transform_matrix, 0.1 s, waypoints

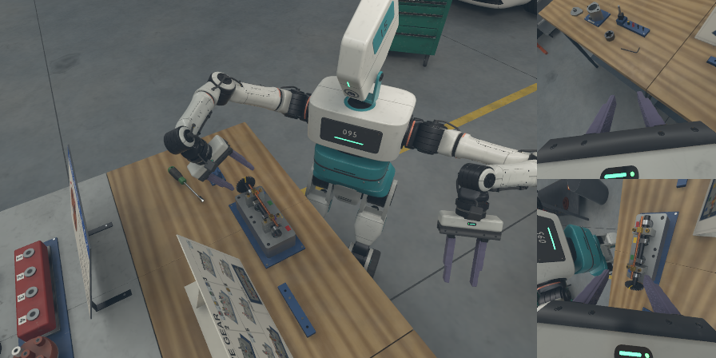R 434 -260 233, -45 33 -83, 68 -47 -56, 80. L 485 399 193, 54 19 -82, 21 -97 -10, 50. Base. Camera 1046 186 1025, -59 -33 -73, -44 90 -5
right matrix: 0.579 0.677 -0.455 0.434 0.815 -0.475 0.331 -0.260 0.008 -0.563 -0.827 0.233; gripper: 0.080
left matrix: 0.818 0.205 0.538 0.485 0.117 -0.974 0.194 0.399 0.563 -0.096 -0.821 0.193; gripper: 0.050
base: 0.000 0.000 0.000

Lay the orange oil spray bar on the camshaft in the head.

right matrix: 0.581 0.676 -0.454 0.435 0.814 -0.483 0.324 -0.271 0.000 -0.557 -0.830 0.237
left matrix: 0.818 0.205 0.537 0.485 0.117 -0.974 0.194 0.398 0.563 -0.095 -0.821 0.192
